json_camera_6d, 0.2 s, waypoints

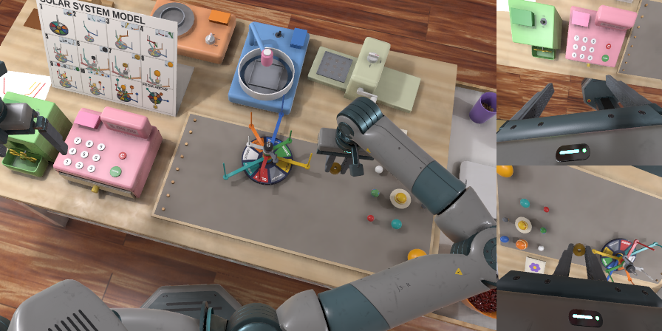R 223 5 1084, 1 37 93, -99 -12 6, 28. L -487 -36 959, 0 37 93, 100 -4 1, 128. Base. Camera 1177, -1 -37 -93
{"right": {"position": [0.223, 0.005, 1.084], "rotation": [-0.134, 0.920, -0.369, -0.991, -0.121, 0.057], "gripper": 0.028}, "left": {"position": [-0.487, -0.036, 0.959], "rotation": [-0.039, -0.927, 0.374, 0.999, -0.037, 0.011], "gripper": 0.128}, "base": [0.000, 0.000, 0.000]}

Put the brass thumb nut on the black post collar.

{"right": {"position": [0.145, -0.037, 1.081], "rotation": [0.179, 0.915, -0.362, -0.984, 0.169, -0.060], "gripper": 0.000}, "left": {"position": [-0.487, -0.036, 0.959], "rotation": [-0.039, -0.927, 0.373, 0.999, -0.038, 0.009], "gripper": 0.128}, "base": [0.000, 0.000, 0.000]}
